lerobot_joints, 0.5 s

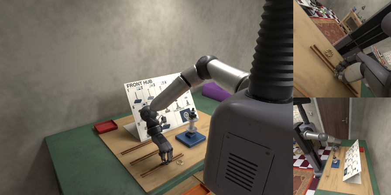R joints 103 33 41 95 -46 -71 -136, 372 -133 31, 0 0 -100, -99 15 0, 10, tips 12 26 104, 20 48 106, 5 49 105, -9 36 49. Torso joints 843. Base. Camera -14 343 549, 67 -65 -37, -70 -72 -1
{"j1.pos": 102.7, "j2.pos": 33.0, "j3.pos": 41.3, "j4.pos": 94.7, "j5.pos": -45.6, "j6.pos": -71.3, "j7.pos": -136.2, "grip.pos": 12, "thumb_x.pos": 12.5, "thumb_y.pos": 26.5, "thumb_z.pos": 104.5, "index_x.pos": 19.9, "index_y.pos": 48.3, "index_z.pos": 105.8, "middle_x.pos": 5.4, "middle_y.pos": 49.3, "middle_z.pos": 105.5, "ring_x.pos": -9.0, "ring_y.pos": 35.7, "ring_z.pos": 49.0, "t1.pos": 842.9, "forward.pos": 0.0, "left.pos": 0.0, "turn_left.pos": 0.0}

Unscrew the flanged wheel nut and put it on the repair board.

{"j1.pos": 103.0, "j2.pos": 33.2, "j3.pos": 41.3, "j4.pos": 94.9, "j5.pos": -45.6, "j6.pos": -71.3, "j7.pos": -136.2, "grip.pos": 19, "thumb_x.pos": 12.3, "thumb_y.pos": 23.1, "thumb_z.pos": 104.5, "index_x.pos": 20.3, "index_y.pos": 51.5, "index_z.pos": 105.6, "middle_x.pos": 4.9, "middle_y.pos": 52.5, "middle_z.pos": 105.9, "ring_x.pos": -9.0, "ring_y.pos": 34.9, "ring_z.pos": 48.8, "t1.pos": 842.8, "forward.pos": 0.0, "left.pos": -0.2, "turn_left.pos": 0.0}
